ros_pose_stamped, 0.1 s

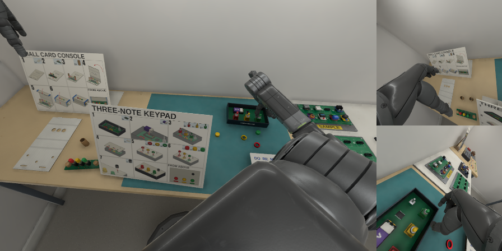R 251 -624 79, 1 -1 -100, -55 -84 0, 29, tips 15 16 124, 15 77 125, 7 43 72, -10 40 63, -21 38 57. L 602 59 467, 0 0 -100, -100 0 0, 96, tips 15 12 123, 21 -106 124, 4 -106 125, -13 -107 122, -28 -104 102. Base. Head -35 52. Camera 56 -46 643, 50 -35 -80, -57 -82 0
right_pose: {position: {x: 0.2513, y: -0.6236, z: 0.0791}, orientation: {x: 0.959, y: -0.285, z: 0.007, w: 0.004}}
right_gripper: {position: 0.0293}
right_thumb: {thumb_x: 0.0151, thumb_y: 0.0159, thumb_z: 0.1242}
right_index: {index_x: 0.0154, index_y: 0.0771, index_z: 0.1252}
right_middle: {middle_x: 0.0067, middle_y: 0.0432, middle_z: 0.0720}
right_ring: {ring_x: -0.0101, ring_y: 0.0400, ring_z: 0.0628}
right_little: {little_x: -0.0213, little_y: 0.0385, little_z: 0.0567}
left_pose: {position: {x: 0.6023, y: 0.0588, z: 0.4666}, orientation: {x: -0.707, y: 0.707, z: 0.000, w: 0.002}}
left_gripper: {position: 0.0960}
left_thumb: {thumb_x: 0.0151, thumb_y: 0.0120, thumb_z: 0.1231}
left_index: {index_x: 0.0211, index_y: -0.1057, index_z: 0.1242}
left_middle: {middle_x: 0.0040, middle_y: -0.1062, middle_z: 0.1253}
left_ring: {ring_x: -0.0125, ring_y: -0.1069, ring_z: 0.1215}
left_little: {little_x: -0.0281, little_y: -0.1044, little_z: 0.1022}
base: {forward: 0.0000, left: 0.0000, turn_left: 0.000}
head: {pan: -0.612, tilt: 0.912}

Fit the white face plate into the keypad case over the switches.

right_pose: {position: {x: 0.2283, y: -0.6067, z: 0.0794}, orientation: {x: 0.979, y: -0.205, z: 0.007, w: 0.005}}
right_thumb: {thumb_x: 0.0155, thumb_y: 0.0152, thumb_z: 0.1239}
right_index: {index_x: 0.0155, index_y: 0.0764, index_z: 0.1252}
right_middle: {middle_x: 0.0062, middle_y: 0.0436, middle_z: 0.0733}
right_ring: {ring_x: -0.0102, ring_y: 0.0402, ring_z: 0.0657}
right_little: {little_x: -0.0208, little_y: 0.0382, little_z: 0.0576}
left_pose: {position: {x: 0.6020, y: 0.0587, z: 0.4667}, orientation: {x: -0.707, y: 0.707, z: 0.000, w: 0.002}}
